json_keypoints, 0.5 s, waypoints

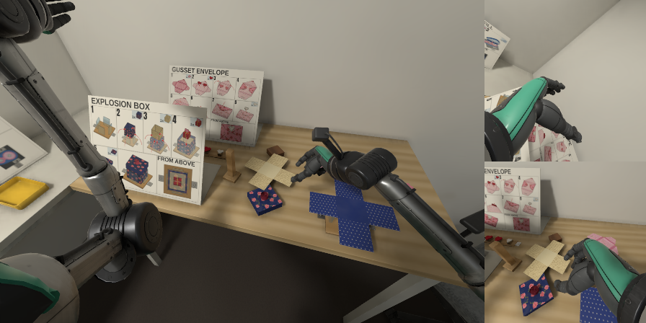R 551 -15 126, 9 58 -81, 99 -14 1, 31, tips 15 14 125, 15 78 126, 6 43 74, -10 40 66, -21 39 59. L 496 410 529, 99 -16 2, -16 -99 1, 96, tips 15 12 123, 21 -106 124, 4 -106 125, -13 -107 122, -28 -104 102. Base. Camera 129 23 526, 71 21 -67, 26 -97 -3
{"right": {"points": [540.2, -84.5, 223.4, 525.3, -11.5, 126.0, 576.1, -18.6, 126.3], "thumb": [14.8, 14.4, 124.7], "index": [15.1, 78.3, 125.8], "middle": [6.0, 43.3, 74.2], "ring": [-9.6, 40.1, 65.8], "little": [-21.0, 38.6, 59.1]}, "left": {"points": [377.6, 428.5, 527.0, 487.1, 352.6, 529.6, 505.2, 467.1, 528.1], "thumb": [15.0, 12.0, 123.1], "index": [21.1, -105.7, 124.2], "middle": [4.0, -106.2, 125.3], "ring": [-12.6, -106.9, 121.5], "little": [-28.1, -104.4, 102.2]}, "base": [0.0, 0.0, 0.000]}

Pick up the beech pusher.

{"right": {"points": [571.9, 96.6, 243.3, 564.0, 174.0, 148.7, 611.3, 163.6, 148.7], "thumb": [14.9, 17.0, 124.4], "index": [15.1, 77.3, 125.8], "middle": [6.0, 44.3, 74.2], "ring": [-9.5, 40.0, 66.4], "little": [-20.7, 38.5, 59.1]}, "left": {"points": [377.3, 428.6, 527.0, 486.7, 352.5, 529.7, 504.9, 467.1, 528.2]}, "base": [-0.2, 0.2, 0.000]}
